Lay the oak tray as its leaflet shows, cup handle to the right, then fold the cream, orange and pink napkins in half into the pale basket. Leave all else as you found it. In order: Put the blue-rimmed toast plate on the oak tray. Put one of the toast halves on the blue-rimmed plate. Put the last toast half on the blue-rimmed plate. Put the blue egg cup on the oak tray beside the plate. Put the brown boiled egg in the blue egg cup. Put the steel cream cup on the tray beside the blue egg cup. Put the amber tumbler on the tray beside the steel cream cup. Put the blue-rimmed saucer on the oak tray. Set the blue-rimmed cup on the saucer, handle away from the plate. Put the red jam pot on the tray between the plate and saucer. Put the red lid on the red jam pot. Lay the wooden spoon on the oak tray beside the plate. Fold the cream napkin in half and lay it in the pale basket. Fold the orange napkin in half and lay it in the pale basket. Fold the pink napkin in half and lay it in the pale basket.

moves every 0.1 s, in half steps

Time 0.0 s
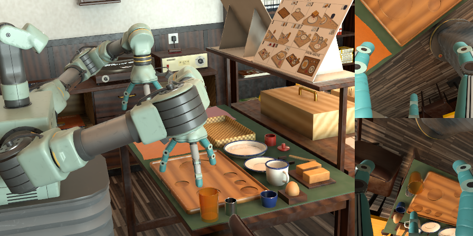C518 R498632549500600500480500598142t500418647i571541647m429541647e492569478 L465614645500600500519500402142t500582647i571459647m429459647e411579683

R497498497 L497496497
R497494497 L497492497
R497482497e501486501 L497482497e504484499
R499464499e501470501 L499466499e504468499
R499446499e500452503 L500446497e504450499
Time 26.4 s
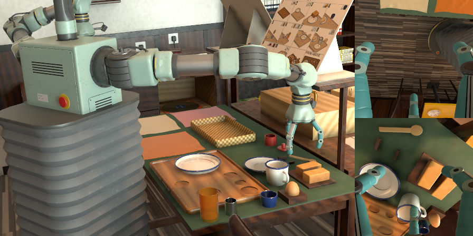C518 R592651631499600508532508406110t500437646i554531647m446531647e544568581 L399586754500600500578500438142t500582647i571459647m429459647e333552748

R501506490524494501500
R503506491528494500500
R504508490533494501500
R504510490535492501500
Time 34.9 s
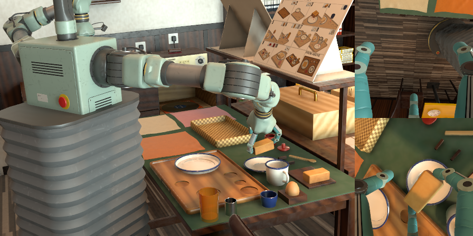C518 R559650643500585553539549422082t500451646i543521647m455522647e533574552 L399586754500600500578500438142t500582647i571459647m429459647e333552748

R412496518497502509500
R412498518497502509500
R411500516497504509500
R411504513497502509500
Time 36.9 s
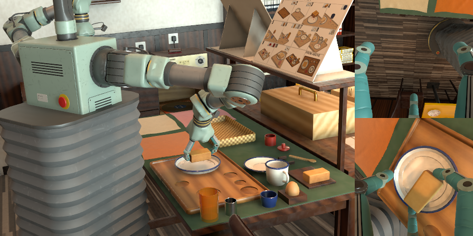C518 R507656648490585551532551420082t500451646i543521647m455522647e536578558 L399586754500600500578500438142t500582647i571459647m429459647e333552748

hold
hold
hold
R501500499
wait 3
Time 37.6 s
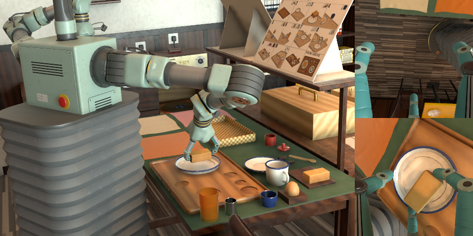C518 R507657648490585551532551420082t500451646i543521647m455522647e536578558 L399586754500600500578500438142t500582647i571459647m429459647e333552748

hold
R499502499
R499508499
R499514499
R499520499
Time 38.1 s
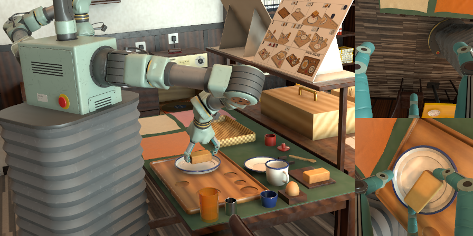C518 R507658648490585551532551420082t500451646i543521647m455522647e536578558 L399586754500600500578500438142t500582647i571459647m429459647e333552748

R499522499
R499522499
R499520499
R499518499
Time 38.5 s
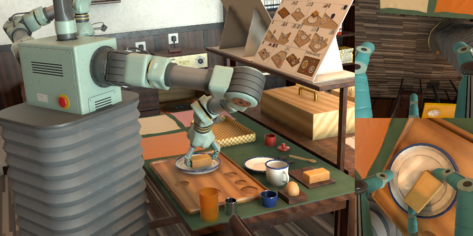C518 R507662648490585551532551420082t500451646i543521647m455522647e537580560 L399586754500600500578500438142t500582647i571459647m429459647e333552748

R499514499
R499510499
hold
hold
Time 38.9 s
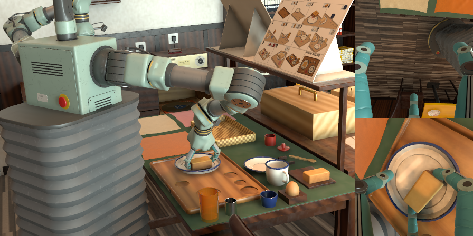C518 R507664648490585551532551420082t500451646i543521647m455522647e537581561 L399586754500600500578500438142t500582647i571459647m429459647e333552748

hold
R499500499
R497500500
R497502500
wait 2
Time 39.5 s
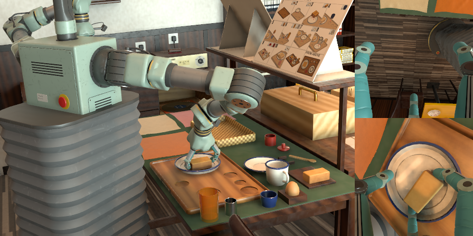C518 R507665648490585551532551420082t500451646i543521647m455522647e537581561 L399586754500600500578500438142t500582647i571459647m429459647e333552748

hold
R499498499i489497499m512497499
Rt500498500i493500499m508499499
Rt500493500i502505500m500504500
Rt500490500i508508500m494507500
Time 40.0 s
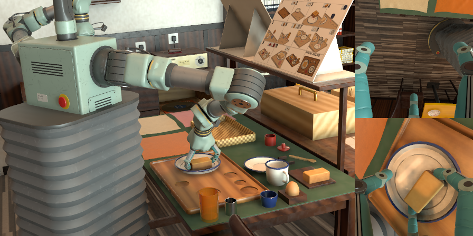C518 R507665648490585551532551420087t500447647i545523647m454523646e537581561 L399586754500600500578500438142t500582647i571459647m429459647e333552748

Rt500491500i508509500m493508500
Ri507507500m494507500
Ri503503500m497503500
Rm500501500
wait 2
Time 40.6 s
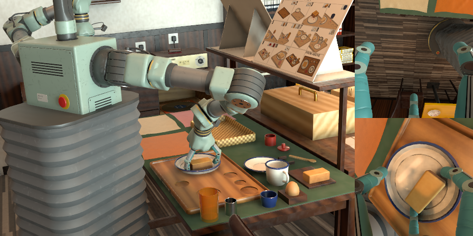C518 R507665648490585551532551420103t500440647i552530647m449530647e537581561 L399586754500600500578500438142t500582647i571459647m429459647e333552748

hold
R499490499t500498500i501500500m498502500
R499478499m497502500
R501464499
R506454497m499500500
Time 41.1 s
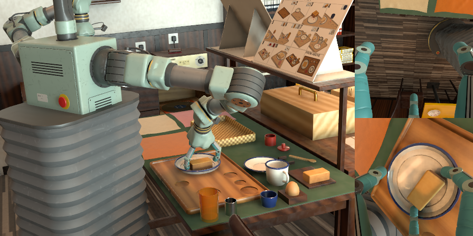C518 R507661648490585551532551420107t500439647i552530647m446531647e537580560 L399586754500600500578500438142t500582647i571459647m429459647e333552748

R523454491499502499500
R541456484496502499500
R563462476493502496500
R578466470493500493500
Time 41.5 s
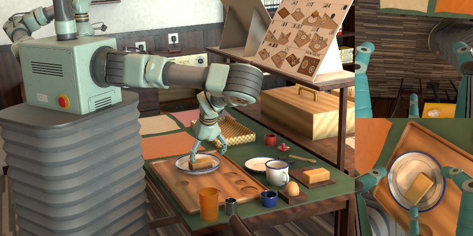C518 R514655646491587549532549419107t500439647i552530647m446531647e535576555 L399586754500600500578500438142t500582647i571459647m429459647e333552748

R587470465493502493500
R592472464493502493500
R595474464491502494500
R596476463493502493500
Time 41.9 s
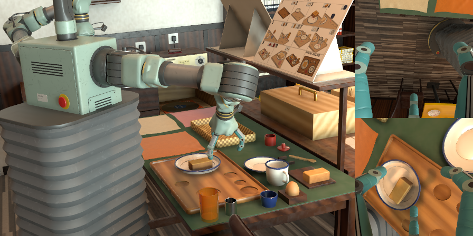C518 R529651640495589545533544417107t500439647i552530647m446531647e531574548 L399586754500600500578500438142t500582647i571459647m429459647e333552748

R596480460494500494500
R596482457496500496500
R596486454496500499500
R594490453496502499500
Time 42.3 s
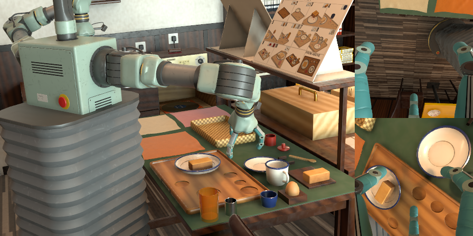C518 R545649634497590543534541415107t500439647i552530647m446531647e529572545 L399586754500600500578500438142t500582647i571459647m429459647e333552748

R596492454
R594494453497502497500
R596492454
R594492453496500499500
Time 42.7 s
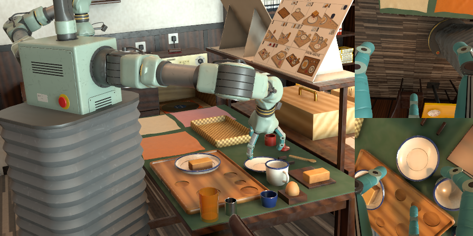C518 R561648627498591542533540415107t500439647i552530647m446531647e528572544 L399586754500600500578500438142t500582647i571459647m429459647e333552748

R593492454496500499500
R593494454
R592494458497502497500
R590496460
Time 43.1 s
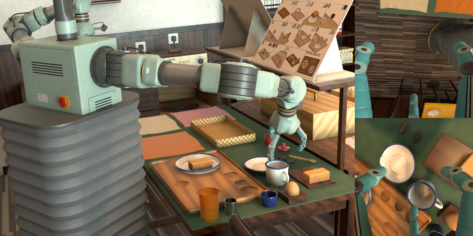C518 R574647620498592540533539414107t500439647i552530647m446531647e530572547 L399586754500600500578500438142t500582647i571459647m429459647e333552748

R586500467496502499500
R583504473496500501500e534500556 Le504502501
R579510480494500503500
R576514485496500504500
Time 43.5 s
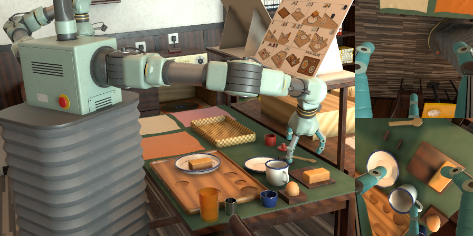C518 R590649616497592538532537413107t500439647i552530647m446531647e535573554 L399586754500600500578500438142t500582647i571459647m429459647e333552748

R566520490
R554530491496500501500
R535538493
R520544497497500500500
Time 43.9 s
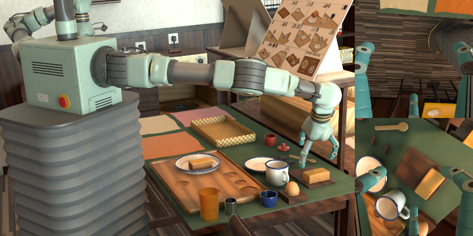C518 R598653614495593536532536412107t500439647i552530647m446531647e540575566 L399586754500600500578500438142t500582647i571459647m429459647e333552748

R507546499497502500500
R501544499
R499540499
R497534500
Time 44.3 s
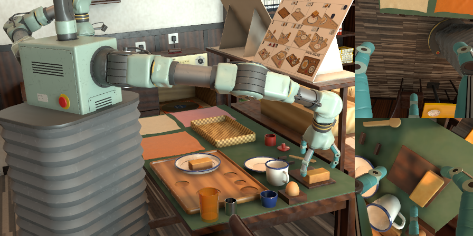C518 R599662614495593535531535412107t500439647i552530647m446531647e541579570 L399586754500600500578500438142t500582647i571459647m429459647e333552748

R497528500
R497522500499500499500
R497518500
R497514500
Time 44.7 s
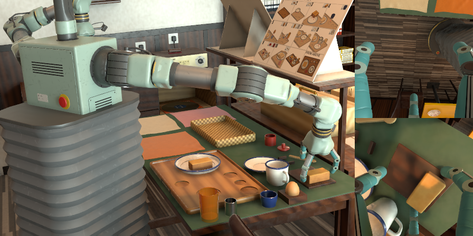C518 R599666614496594535531534411107t500439647i552530647m446531647e541581572 L399586754500600500578500438142t500582647i571459647m429459647e333552748

hold
R497502500500500500500
hold
Rm501500500
hold
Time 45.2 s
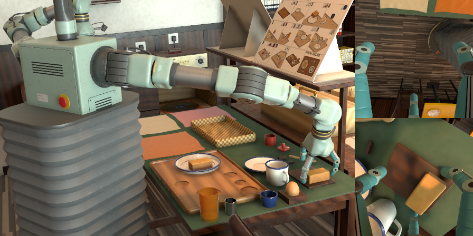C518 R599667614495594535531534411106t500439647i552530647m447531647e541582573 L399586754500600500578500438142t500582647i571459647m429459647e333552748

hold
hold
R497496500500500500500
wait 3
Rt500508500i493496500m507496500
Rt500512500i490494500m510494500
Ri490494500m510494500
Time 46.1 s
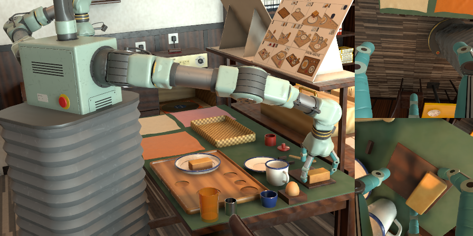C518 R599667614495594535531534411091t500447647i546526647m453527647e541582573 L399586754500600500578500438142t500582647i571459647m429459647e333552748

Rt500507500i496498500m504497500
Rt500499500i499500500m501500500
Rt500494500i495498500m505498500
Rt500498500i490495499m510495499
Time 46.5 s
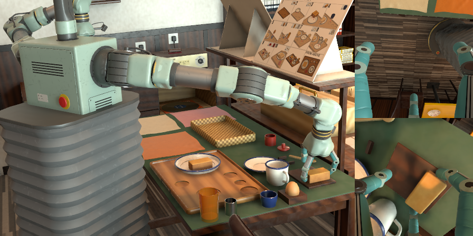C518 R599667614495594535531534411089t500447647i545525647m454526647e541582573 L399586754500600500578500438142t500582647i571459647m429459647e333552748

Rt500503500i487493499m513493499
hold
Ri488496499
hold
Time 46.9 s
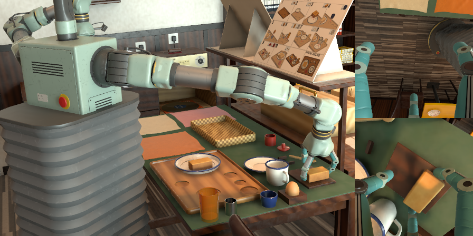C518 R599667614495594535531534411082t500451647i544521647m455521647e541582573 L399586754500600500578500438142t500582647i571459647m429459647e333552748

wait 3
R497488500
R497482500
R496470499
R496464499501500499500
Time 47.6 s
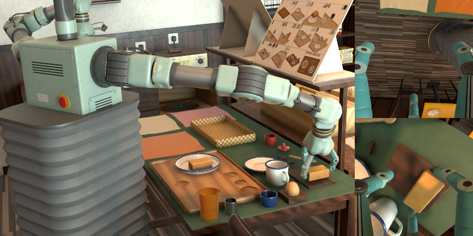C518 R600666614495594535531534411082t500451647i544521647m455521647e541581572 L399586754500600500578500438142t500582647i571459647m429459647e333552748

R496454499
R497446500
R494436500501500499500
R486432503504500499500
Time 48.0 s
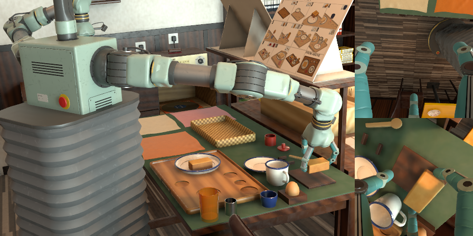C518 R599658614496594535531535412082t500451647i544521647m455521647e540577568 L399586754500600500578500438142t500582647i571459647m429459647e333552748

R465436504506500497500
R443446506
R425458510504500496500
R417468516504498496500
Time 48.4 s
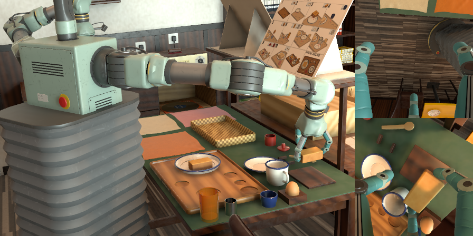C518 R593649615498593537532536412082t500451647i544521647m455521647e536573558 L399586754500600500578500438142t500582647i571459647m429459647e333552748

R414478525
R414486533
R418494543500500500500
R421498549
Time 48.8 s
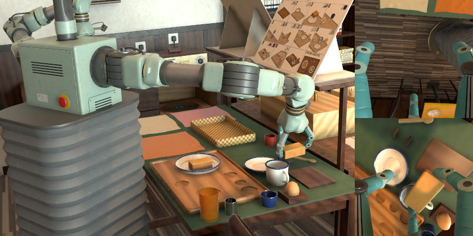C518 R579647620499592538533537413082t500451647i544521647m455521647e532572549 L399586754500600500578500438142t500582647i571459647m429459647e333552748

R423500553
R424500554499500501500
R424500554
R424500554499500501500
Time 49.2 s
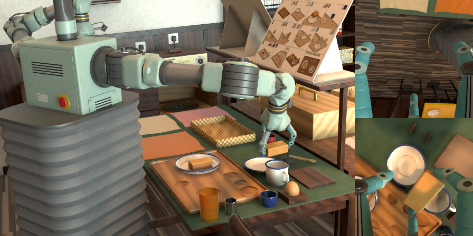C518 R567647628499593538533536413082t500451647i544521647m455521647e531572549 L399586754500600500578500438142t500582647i571459647m429459647e334552748

R424502554
R425502556499498501500
R425502553
R425500553499500501500
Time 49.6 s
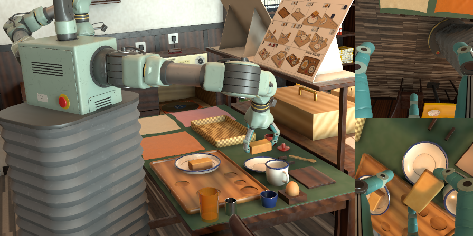C518 R556648637498593537533535412082t500451647i544521647m455521647e533573552 L399586754500600500578500438142t500582647i571459647m429459647e334552748

R425502553499500501500e523498539
R425502553499500501500e526496542
R424502551
R423502547499500501500
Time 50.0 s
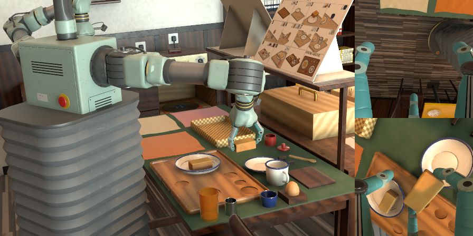C518 R544649645497593536533535412082t500451647i544521647m455521647e536572558 L399586754500600500578500438142t500582647i571459647m429459647e333552748

R420504544
R417506539499500501500
R415508534
R414508530499498501500
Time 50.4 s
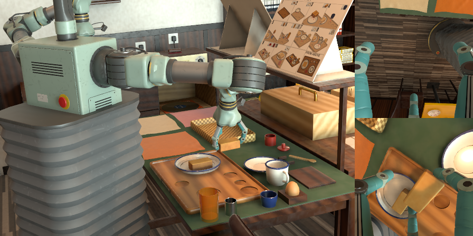C518 R531650652497594535532534412082t500451647i544521647m455521647e539573565 L399586754500600500578500438142t500582647i571459647m429459647e333552748

R414508527
R414508525500500503500
R418508523500500503500
R422508519500500503500e516510555
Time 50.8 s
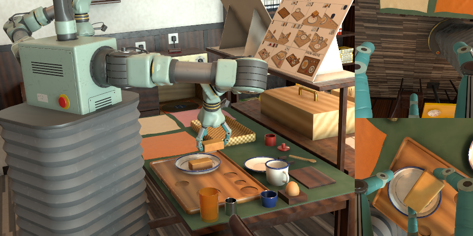C518 R517652656496594535532534412082t500451647i544521647m455521647e542575573 L399586754500600500578500438142t500582647i571459647m429459647e333552748

R431508516
R438508515
R449508512
R458512509500500503500
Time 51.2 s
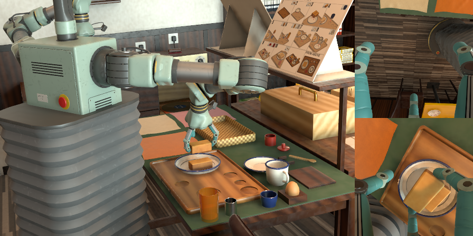C518 R507654659495594534532534412082t500451647i544521647m455521647e544577581 L399586754500600500578500438142t500582647i571459647m429459647e333552748

R472514506
R480514503
R490510501
hold
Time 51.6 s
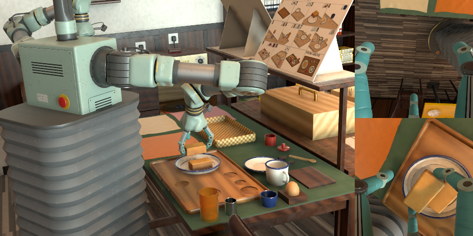C518 R503656660494594534532534412082t500451647i544521647m455521647e544580584 L399586754500600500578500438142t500582647i571459647m429459647e333552748

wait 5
R500498497
hold
hold
R501504496497500500500
R501508496
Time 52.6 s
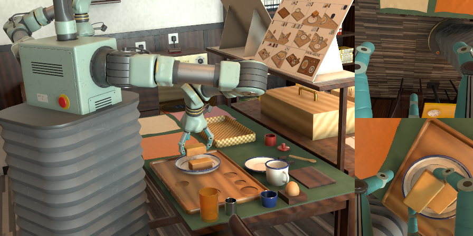C518 R503657660494594534532534412082t500451647i544521647m455521647e544580584 L399586754500600500578500438142t500582647i571459647m429459647e333552748

R501514496497500503500
R501518496496500504500
R501522496
R500524497
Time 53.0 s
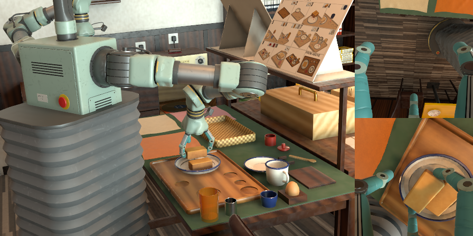C518 R504660660492594532531533411082t500451647i544521647m455521647e544581585 L399586754500600500578500438142t500582647i571459647m429459647e333552748

R499524496
R499522499
R499520499
R499518499
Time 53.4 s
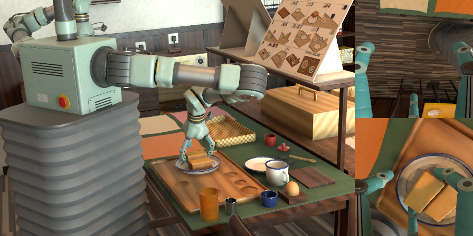C518 R504664659492595531531532411082t500451647i544521647m455521647e544583585 L399586754500600500578500438142t500582647i571459647m429459647e333552748

R499514499
R499508499
R499504499
hold
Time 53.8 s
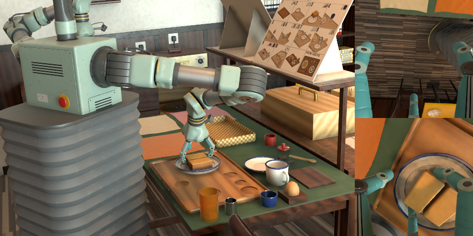C518 R504666659492595532531532411082t500451647i544521647m455521647e544584586 L399586754500600500578500438142t500582647i571459647m429459647e333552748

hold
hold
Ri489498499
Rt500498500i493500500m507500500
Rt500493500i501505500m499504500
